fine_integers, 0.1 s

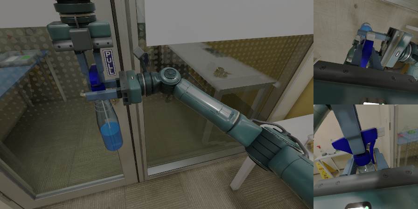R 450 167 1200, -25 97 -1, 97 25 -1, 42. L 450 150 1239, 0 -1 -100, 26 -97 1, 19. Base. Head 0 37. Camera 117 0 1404, 80 0 -60, 0 -100 0
44981,16727,119976,-10322,-13194,-10119,4158,44969,14970,123918,31070,4137,62,1869,0,0,0,-17,6396

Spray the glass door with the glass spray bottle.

45205,16637,119994,-10287,-13263,-10179,5858,44739,14887,124005,31071,4085,-196,0,11,-12,-1,2,6400
